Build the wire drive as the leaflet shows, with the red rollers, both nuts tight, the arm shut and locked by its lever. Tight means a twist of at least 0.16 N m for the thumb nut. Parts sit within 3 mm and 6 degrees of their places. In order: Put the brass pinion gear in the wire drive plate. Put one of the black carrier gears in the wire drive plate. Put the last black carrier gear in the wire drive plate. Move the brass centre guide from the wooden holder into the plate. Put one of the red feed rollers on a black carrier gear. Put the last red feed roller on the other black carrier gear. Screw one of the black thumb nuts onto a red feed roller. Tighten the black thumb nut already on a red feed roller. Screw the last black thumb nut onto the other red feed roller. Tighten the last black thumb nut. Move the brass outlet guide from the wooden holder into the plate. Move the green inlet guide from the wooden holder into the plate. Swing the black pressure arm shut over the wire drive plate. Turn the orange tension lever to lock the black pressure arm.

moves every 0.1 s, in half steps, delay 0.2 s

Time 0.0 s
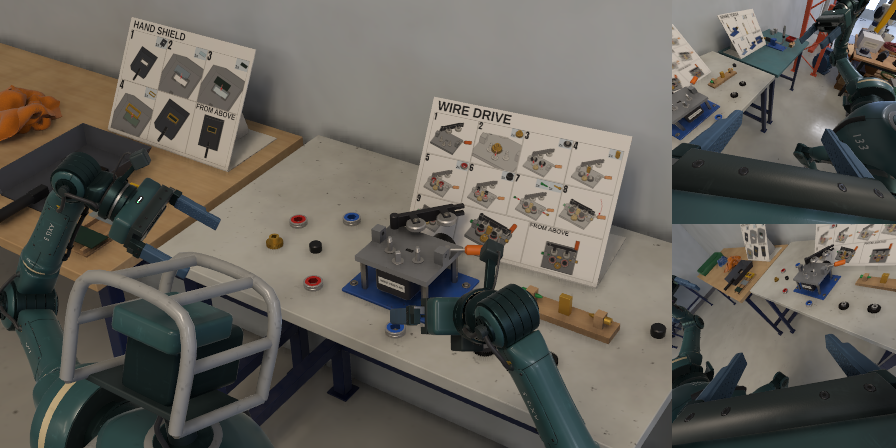C533 R514729531466558574594525523110e558760458 L430723574584548475469506405110e349763595

hold
R500496500 L500496500
R500486500e500486500 L500486500e500486500
R500470500e500470500 L500470500e498470499
R500456500e500458503 L500456500e502458501
R500448500e500450506 L500448500e507450504
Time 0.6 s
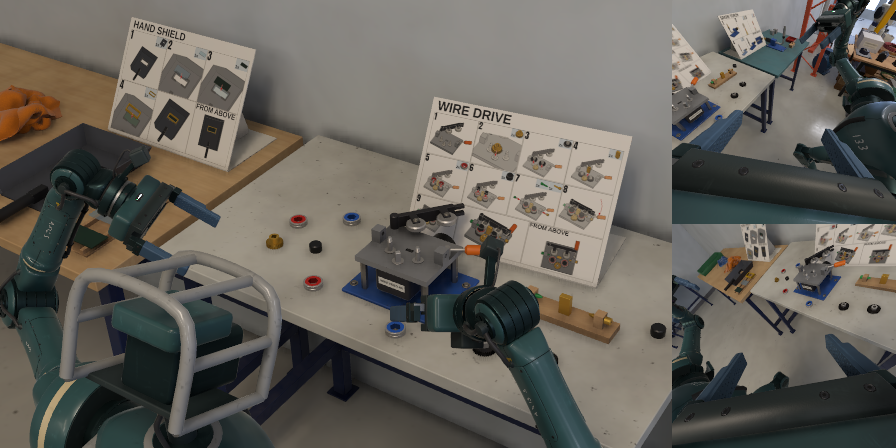C533 R514726531466558574594525523110e558757459 L430720574584548475469506405110e349760595

R500448500e500450503 L500450500e506450502
R500452500e499452502 L500452500e502452501
R500458500e500460503 L500458500e500458500
R500462500e500462500 L500460500e500460500
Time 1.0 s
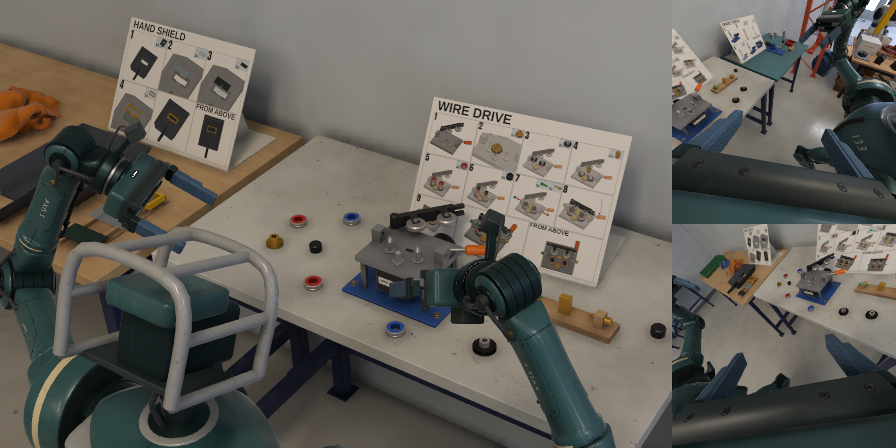C533 R514716531466558574594525523110e558747459 L430710574584548475469506405110e350750596

R500460500e500460500 L500460500e500460500
R500460500e500460500 L500460500e500460500
R500458500e500460500 L500460500e500460500
R500466500e500464497 L500464500e498464499
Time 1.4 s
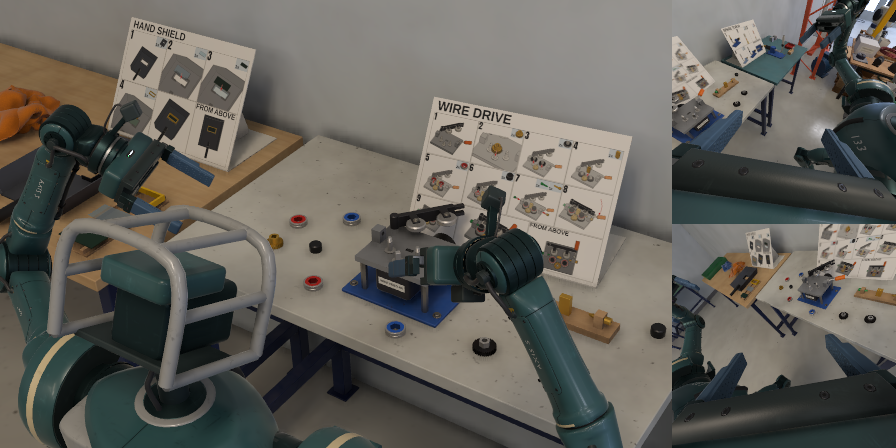C533 R514707531466558574594525523110e558739460 L430701574584548475469507405110e350742596

R500470500e500468497 L500468500e498468499
R500470500e500470500 L500470500e500470500
R500468500e500468500 L500470500e500470500
R500476500e500472494 L500476500e494474498
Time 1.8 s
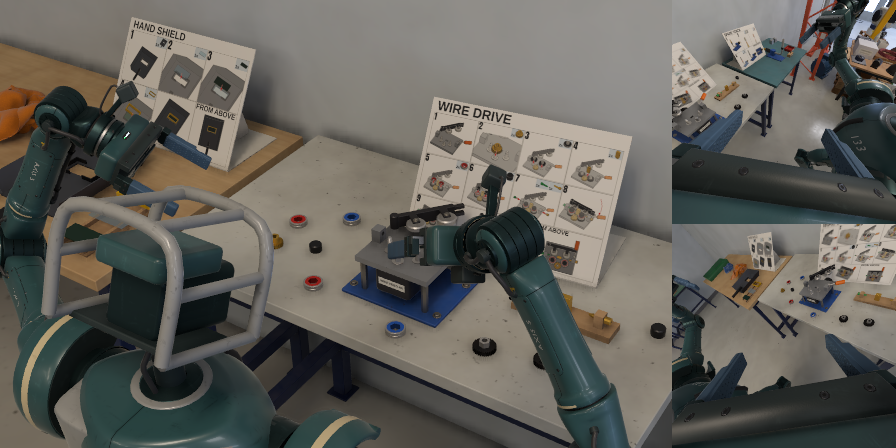C533 R514701531466559574594525523110e558733459 L430695574584548475469507405110e350736596

R500488500e501484490 Le490484496
hold
hold
hold
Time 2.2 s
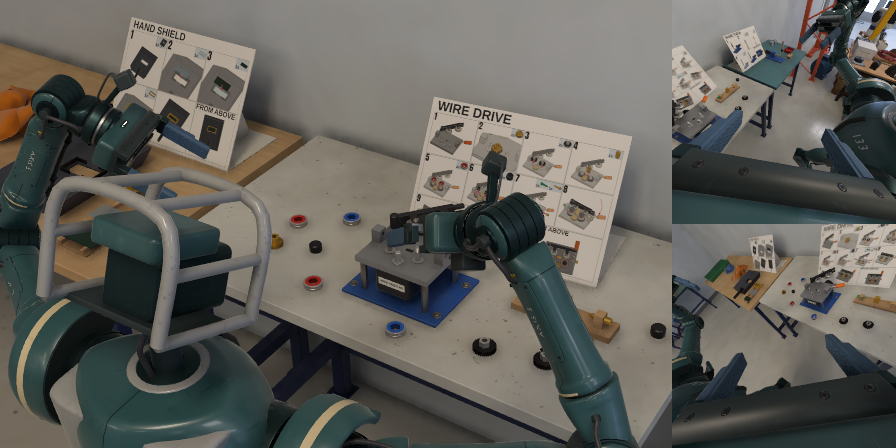C533 R514697531466558574594525523110e558728458 L430691574584548475469506405110e349731595

hold
B501500500
B508501503
B520502507
B533503512
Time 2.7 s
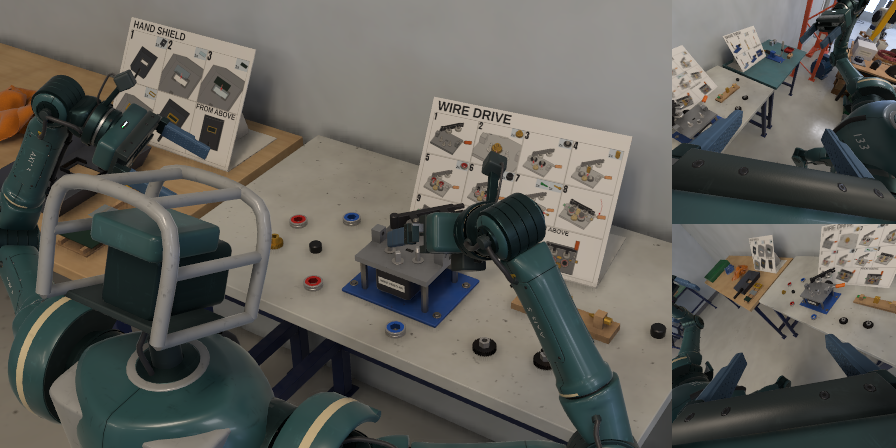C533 R514697532466558574594525523110e558728459 L430691574584548476469507405110e349731596

B546504516
B555505519
B562506522
B565506523
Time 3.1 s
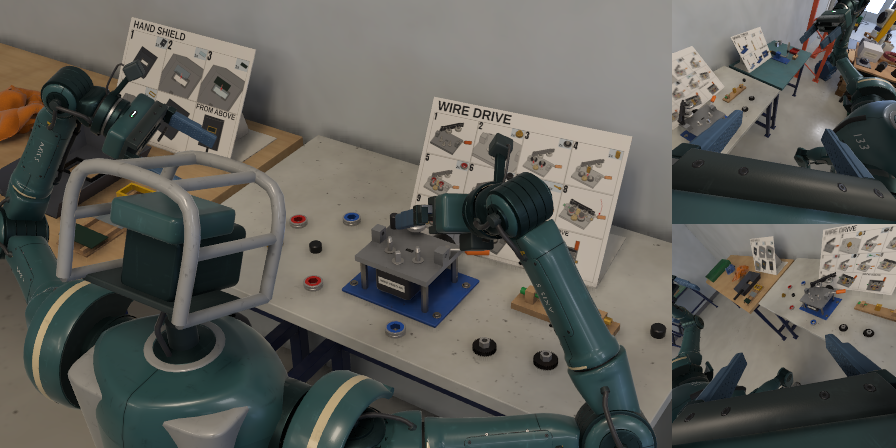C533 R518697544464558573593525526110e564728473 L433691584585548478472507404110e351731604

B566506524
B563506522
B557505520
B548504517
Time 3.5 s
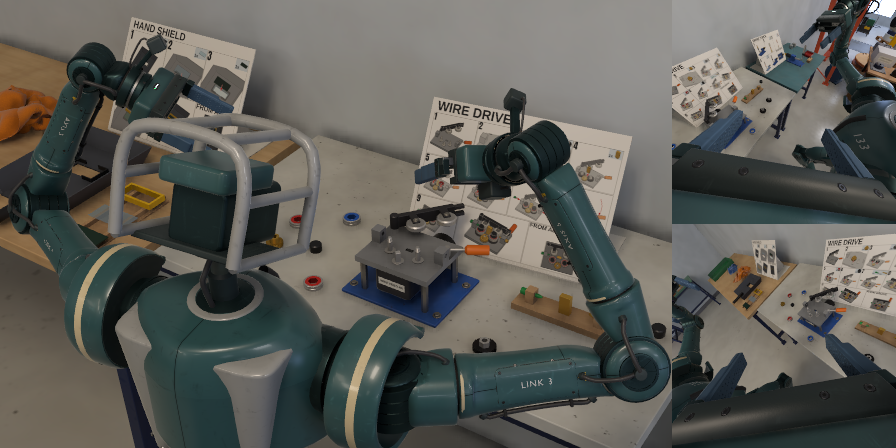C533 R527697574460558570591525532110e577728506 L438691608586548484478507403110e356731622

B538503514
B525503509
B511501504
hold
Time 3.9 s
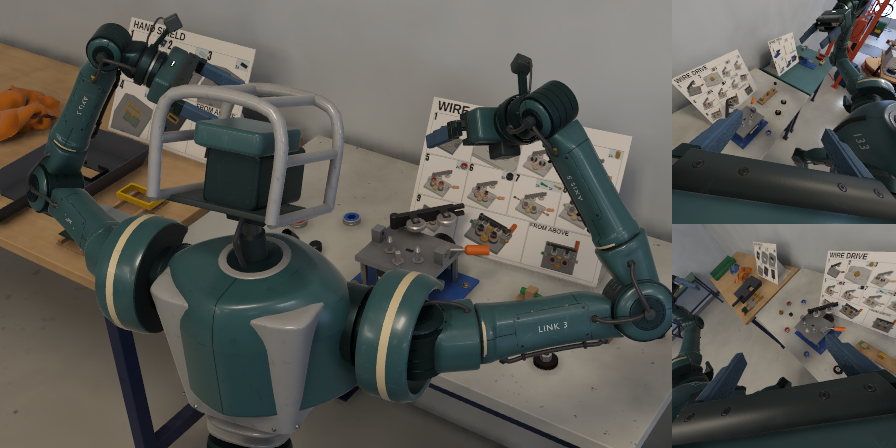C533 R532697598456559568590525536110e585728532 L442691628587548488483506402110e359731637

hold
hold
hold
hold
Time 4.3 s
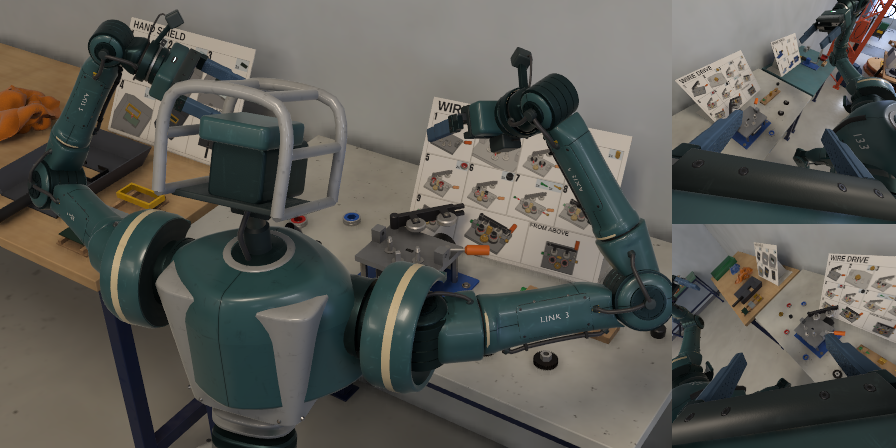C533 R532697600455558568589525537110e586728535 L442691629587548489483507402110e359731639

hold
L502518513500496503460
L502540531500492506460
L502566552501486508460
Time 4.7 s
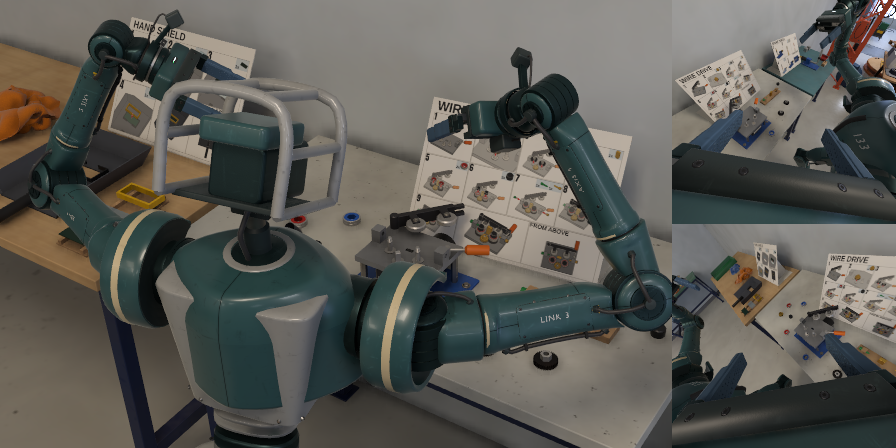C533 R532697601455558568589525537110e586728535 L442691630587548489484507402110e359732638

L503586566499482510460
L505600576499480513460
L504606581500478516460
L503606582498478514500
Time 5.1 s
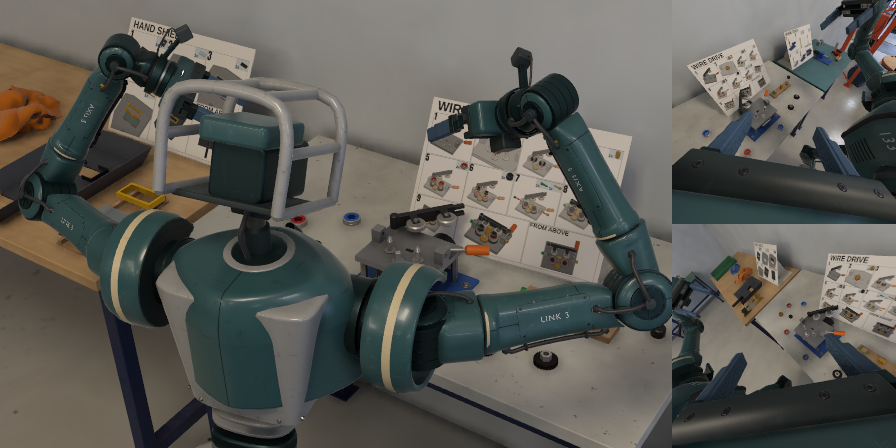C533 R532697601455558568589525537110e586728535 L443706641584554498494505400076e352738633

L504604581498478514500
L503608582498478514500
L504606581498478514500
L504604581497478513500
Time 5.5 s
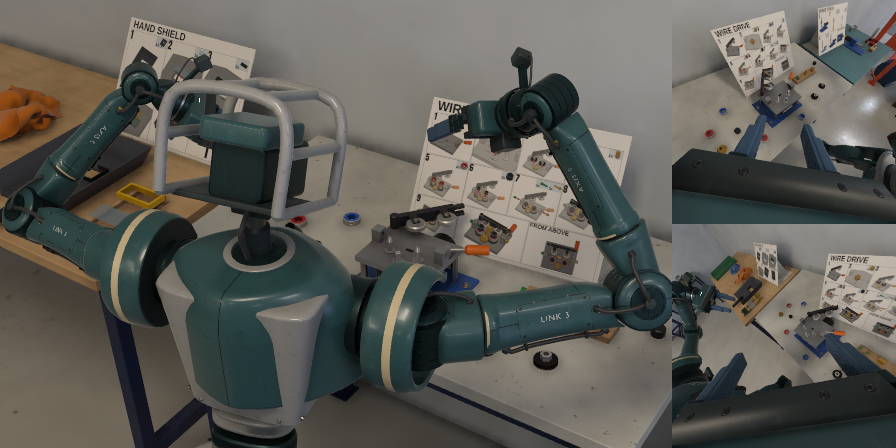C533 R532697601455558568589525537110e586728535 L444728659578562509509504400040e348742628

L504604581497476513500
L503606582497476513500
L504604581495478512500
L505604582494478513500
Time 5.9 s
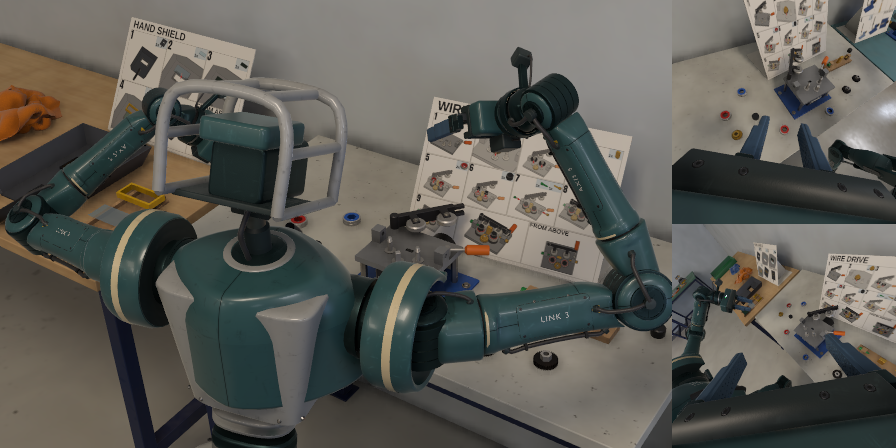C533 R532697601456558568589525537110e586728535 L444750676569570519524503403040e350747629

L505602582494476513500
L503604582495476512500
L502606579494476510500
L503606569494480510500
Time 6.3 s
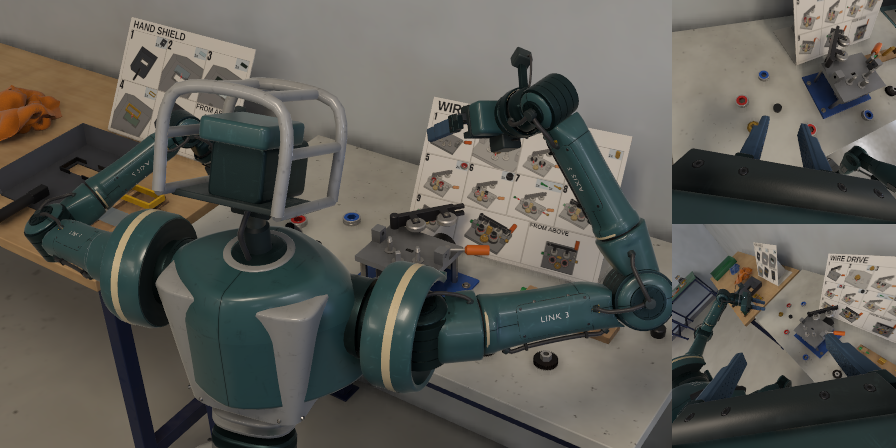C533 R532697601456558568589525537110e586728535 L445769690560576525537501407040e356753633

L504606556495484509500
L504592535498490506500
L501572517499494502500
L502548507
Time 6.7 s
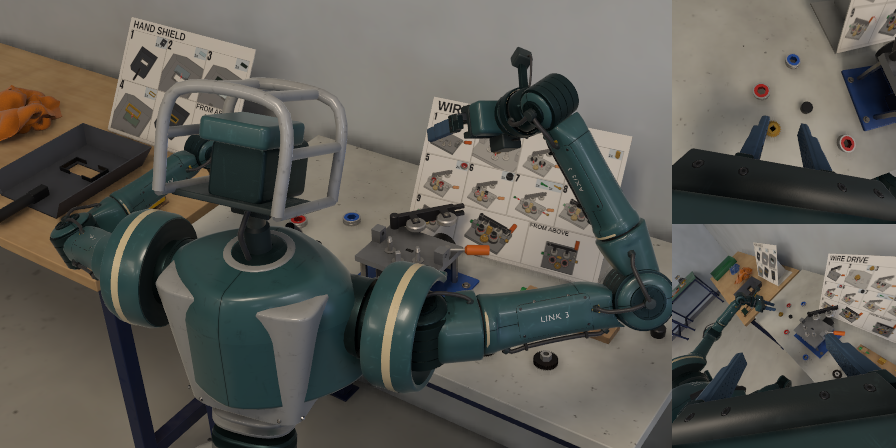C533 R532697601456558568589525537110e586728535 L445795706550582529550500414040e366762636

L500528503
hold
L501502498
hold
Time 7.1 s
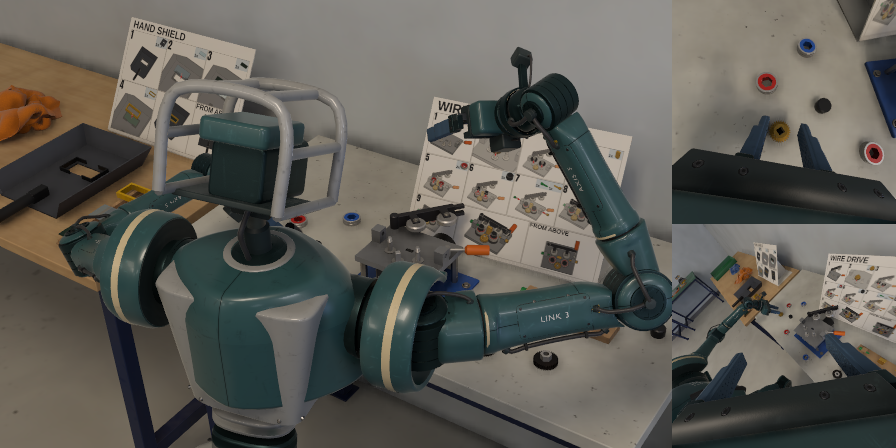C533 R532697601456558568589525537110e586728535 L445804707549582529552500414040e367765636

hold
hold
L502512501
L502524504502498501500
L503532503
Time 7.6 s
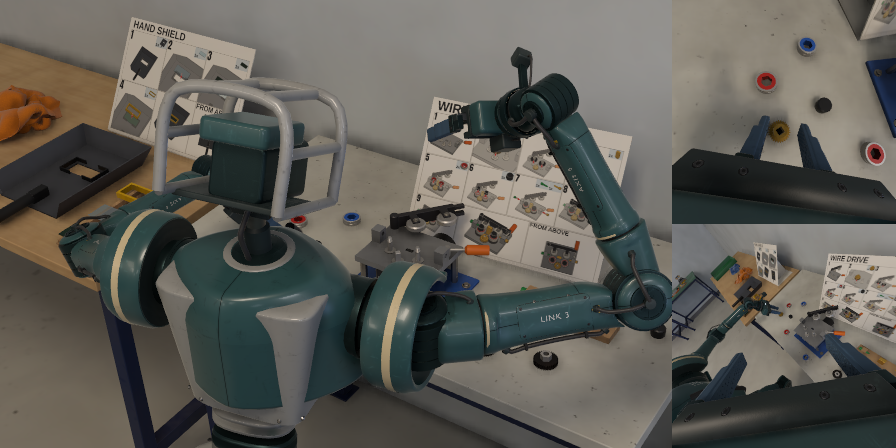C533 R532697601455558568589525537110e586728535 L445804707549582530552500414040e367765636

L502528501
L500522500
L499512502
hold
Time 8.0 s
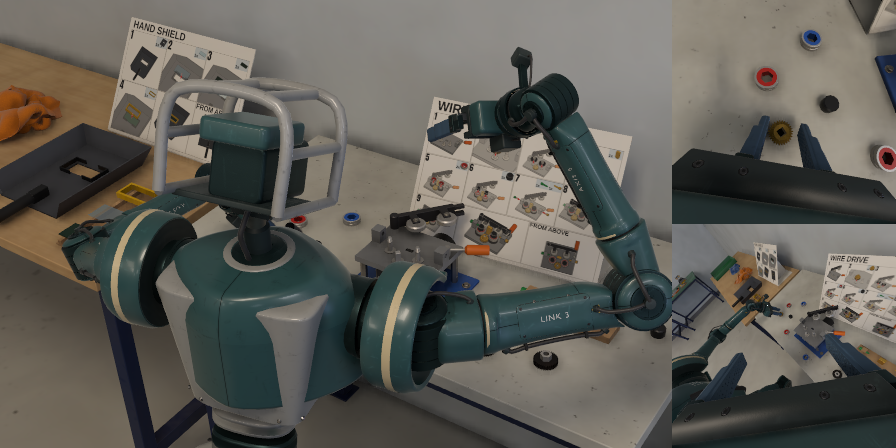C533 R532697601455558568589525537110e586728535 L445810707548582530553501415040e368767635

hold
L500500500500500500460
hold
hold
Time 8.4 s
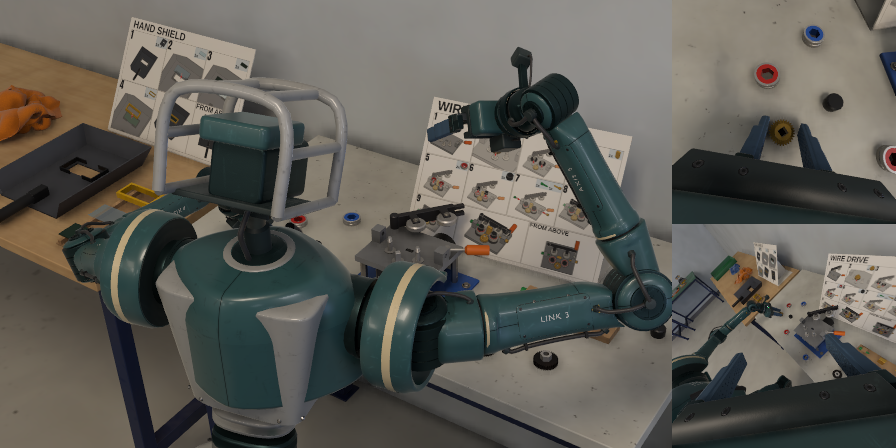C533 R532697601455558568589525537110e586728535 L445811708548582530553501415040e368767635

hold
hold
hold
hold
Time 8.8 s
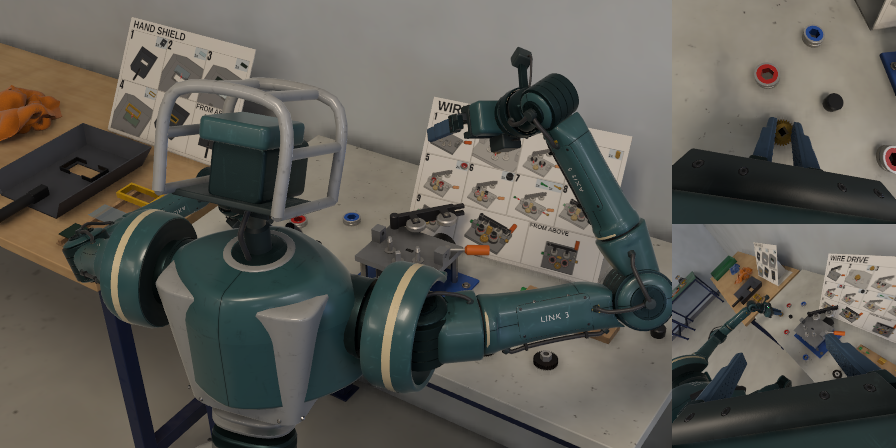C533 R532697601455558568589525537110e586728535 L445811708548582530553501415021e368767635

hold
L503482497
L509462492500498500500
L528440477501496498500
L548432460500492500500
L566430446500490500500
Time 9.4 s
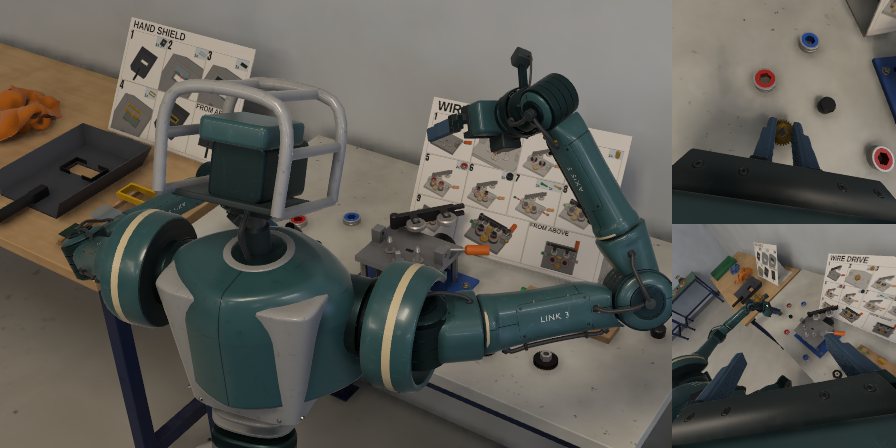C533 R532697601455558568589525537110e586728535 L448805706548582531554501416021e367765636

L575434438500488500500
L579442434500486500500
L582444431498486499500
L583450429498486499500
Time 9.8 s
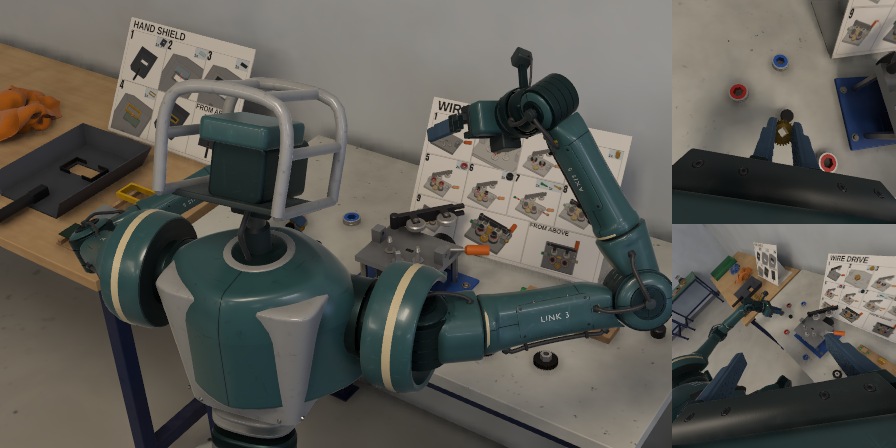C533 R532697601456558568589525537110e586728535 L462791694545582536561501421021e373765640

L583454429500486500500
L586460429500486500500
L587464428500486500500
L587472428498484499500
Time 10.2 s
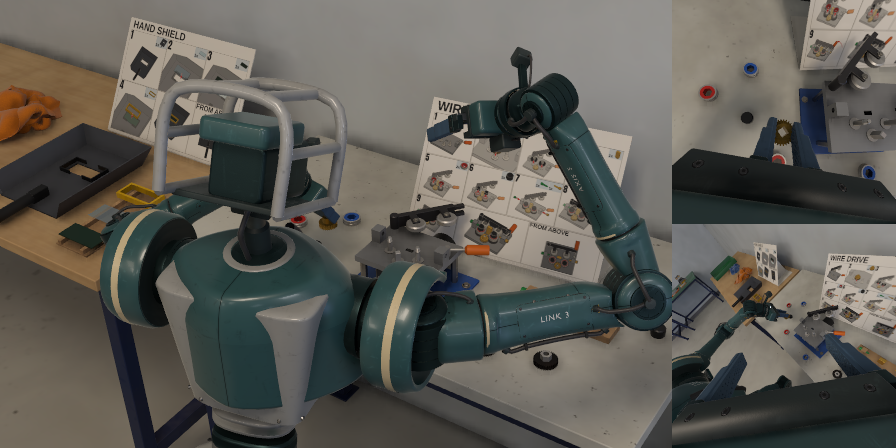C533 R532697601456559568589525537110e586728535 L478782681541582540568501427021e384765644

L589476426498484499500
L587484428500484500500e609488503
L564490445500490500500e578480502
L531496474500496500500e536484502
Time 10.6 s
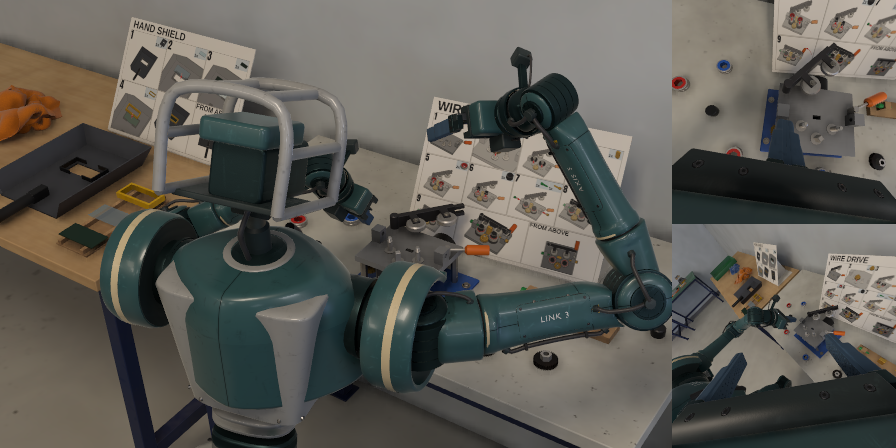C533 R532697601456559568589525537110e586728535 L496777666537582544576500435000e406765647

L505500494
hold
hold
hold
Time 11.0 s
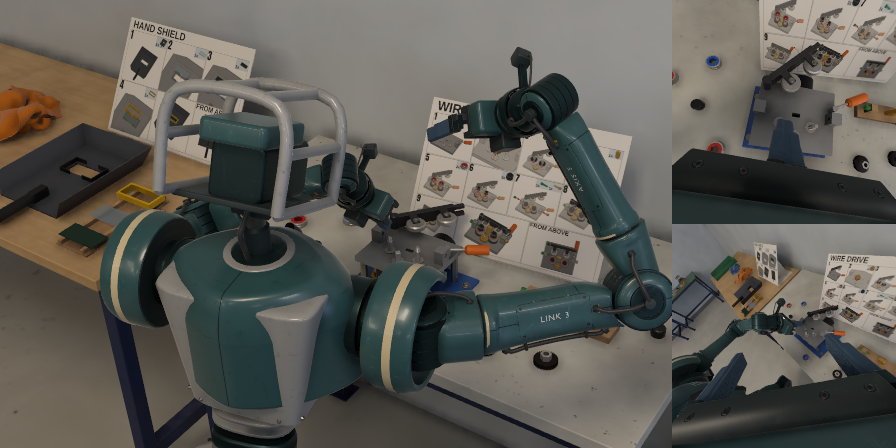C533 R532697601455558568589525537110e586728535 L502776661535582545578501437000e416762647

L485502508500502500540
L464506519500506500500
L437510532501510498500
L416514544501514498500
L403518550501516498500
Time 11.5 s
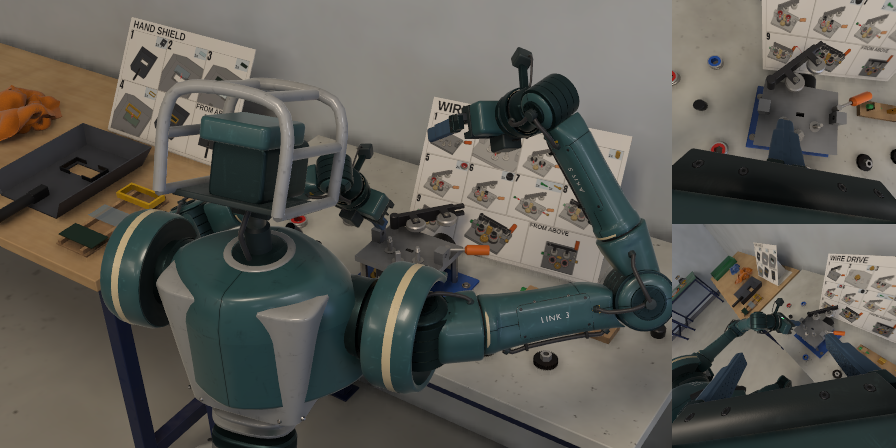C533 R532697601455558568589525537110e586728535 L498777663537582544576501435000e407763648

L399518552501516498500
L397518554501518498500
L397516554500518500500
L395518557500516500500
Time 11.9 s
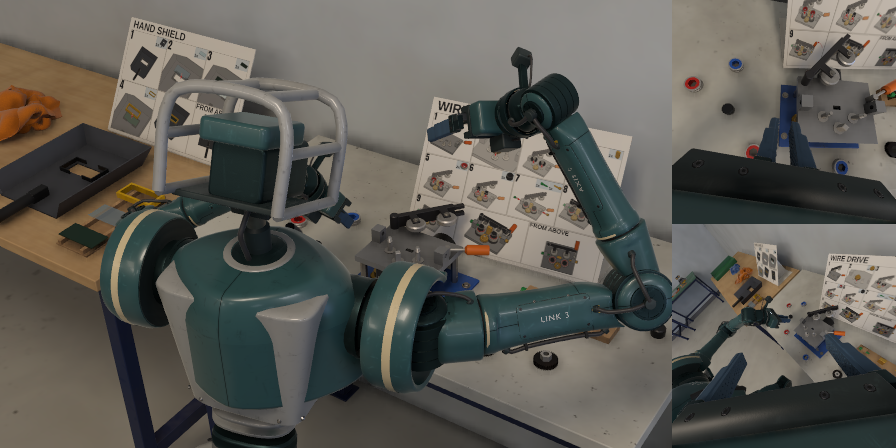C533 R532697601455558568589525537110e586728535 L478780673543581541568501427024e381763644

L397518554501516498500
L401518552501516498500
L408516547500516500500
L427518537500512500500
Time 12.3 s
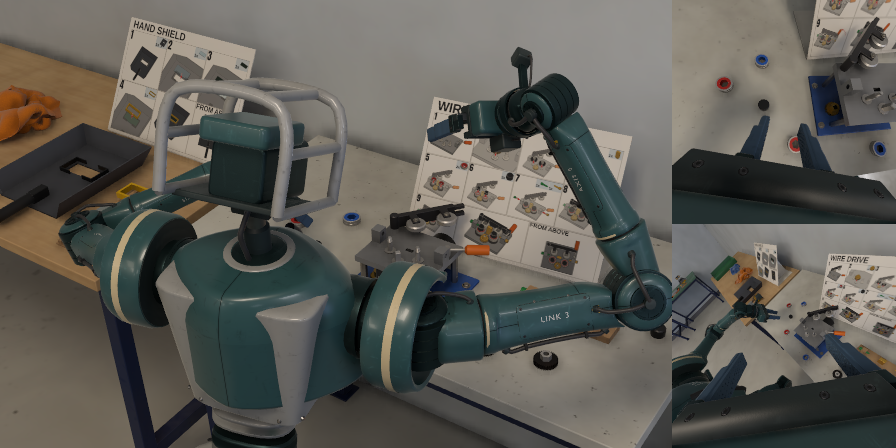C533 R532697601455558568589525537110e586728535 L456784684548580535559500419040e360758635

L451520526501508498500
L474520514500504500500
L490516505
hold
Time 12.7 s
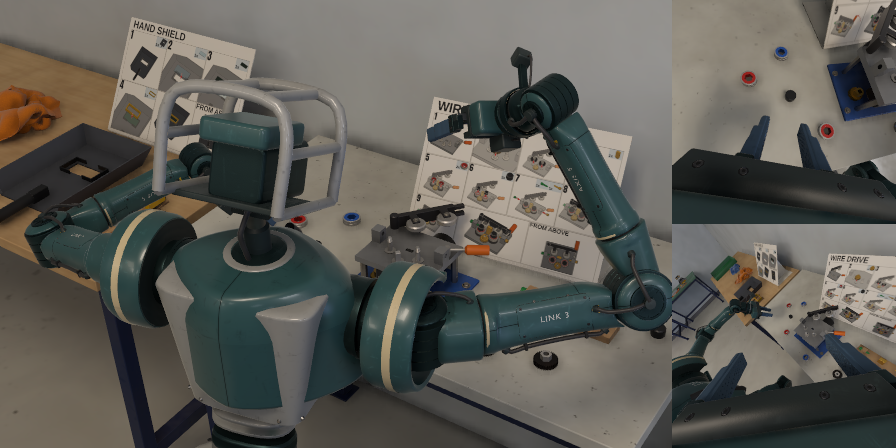C533 R532697601455558568589525537110e586728535 L442787691552580532552500415040e353755630

hold
hold
hold
hold
L517504496500512497488
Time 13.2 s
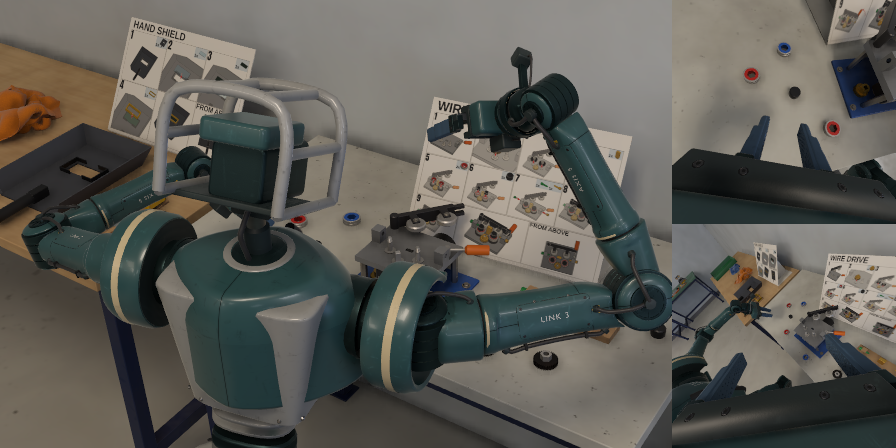C533 R532697601456558568589525537110e586728535 L442789691551580531552500415040e353755630

L535508491501528493500
L560516483499546489500
L578520478500560484500
L590522473500572482500
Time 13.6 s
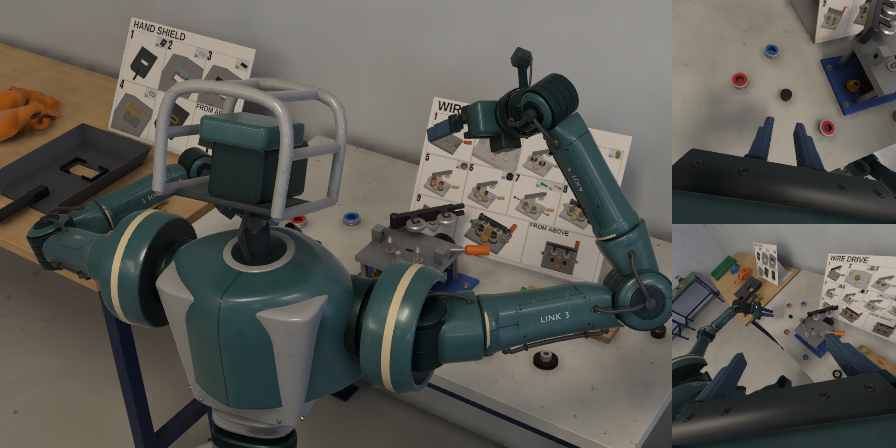C533 R532697601456558568589525537110e586728535 L448791690559578521536498407028e357758632

L590522473500574482500
L592524471502574483500
L587526470502572483500
L577526469502558486500
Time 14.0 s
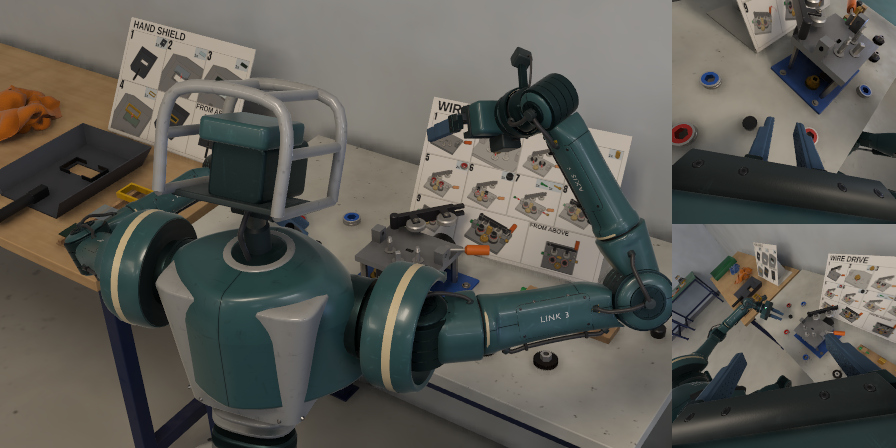C533 R532697601456558568589525537110e586728535 L467795684571569486484497401028e375767639

L569526470501542490500
L559528472501524496500
L552530474501514496500
L546530474
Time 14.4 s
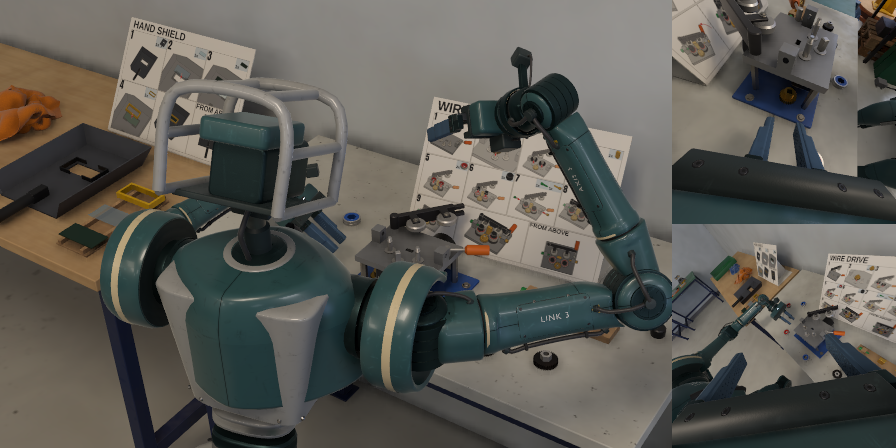C533 R532697601456558568589525537110e586728535 L482801678568563463453499412028e393770643

L542528476500502500500
L531520482
L521514489
hold
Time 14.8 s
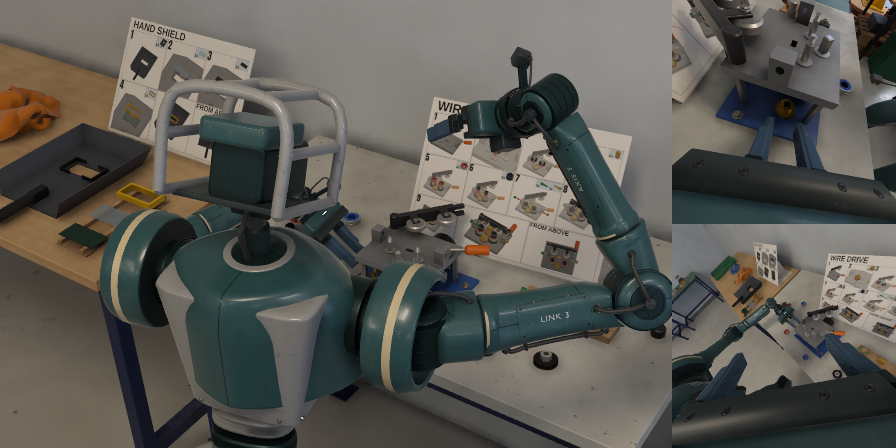C533 R532697601456558568589525537110e586728535 L490806674567563461450500413028e398772643

hold
hold
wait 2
L514502491501500498500
L527504481
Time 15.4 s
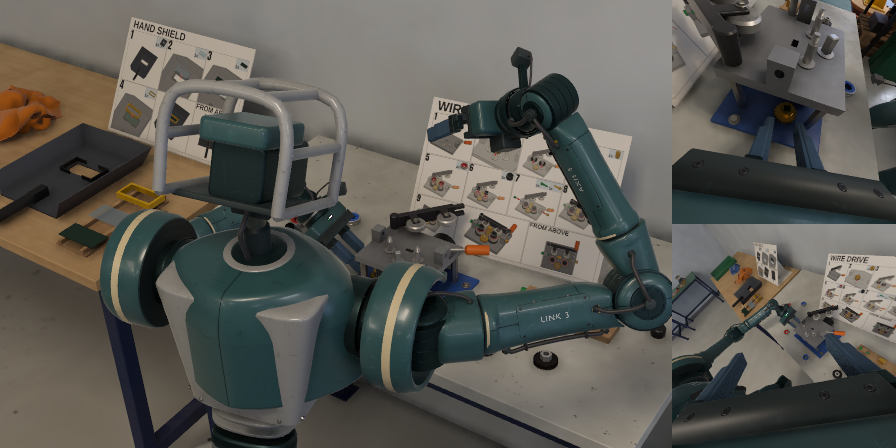C533 R532697601455558568589525537110e586728535 L492807673567563461450500413028e400773642

L534506477
L530506481
L523504486
L516502490
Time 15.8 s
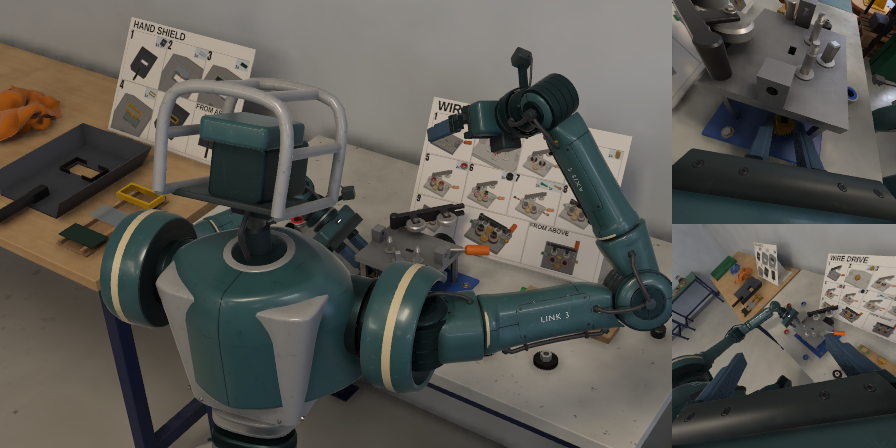C533 R532697601455558568589525537110e586728535 L497808669568563462450501413028e402774642

L510500495
hold
hold
L499500502500500500472
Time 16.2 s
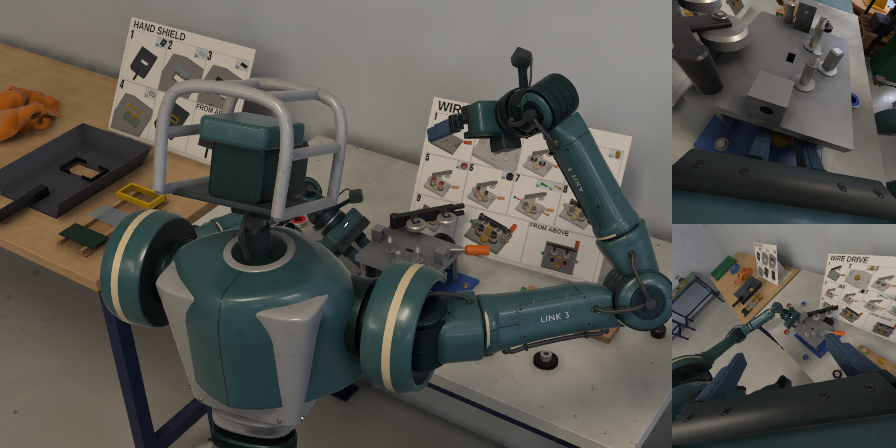C533 R532697601456558568589525537110e586728535 L500808668568563462450501413028e404775642

hold
L500500500
hold
hold
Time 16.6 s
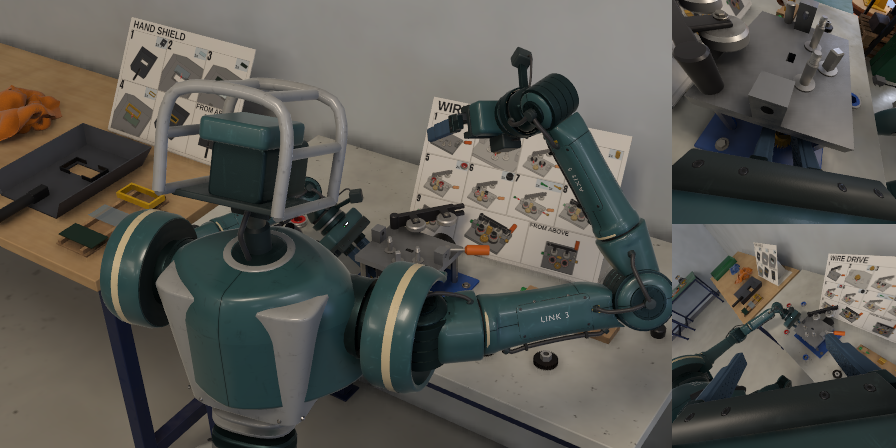C533 R532697601455558568589525537110e586728535 L500808668568563462450501413021e404774642

hold
L486494507
L473486516
L458478527
L451470529
L445458532
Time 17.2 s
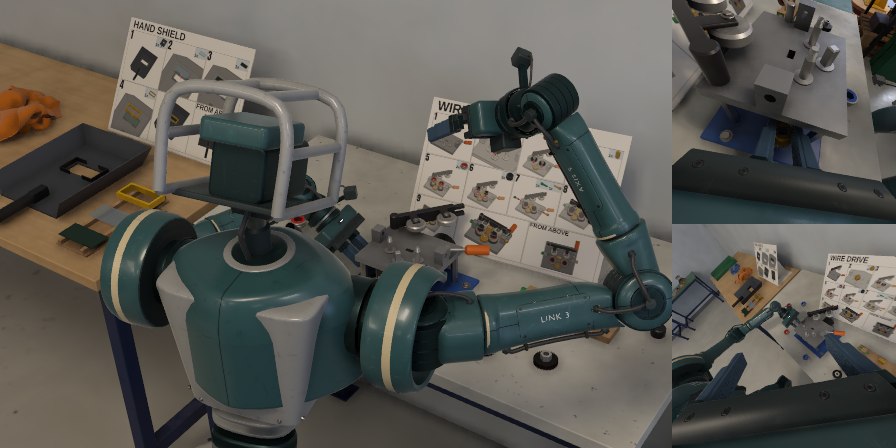C533 R532697601455558568589525537110e586728535 L496807670568563462450501413021e402774642

L452444527
L470442516
L490442499500498500500
L505434470500488500500
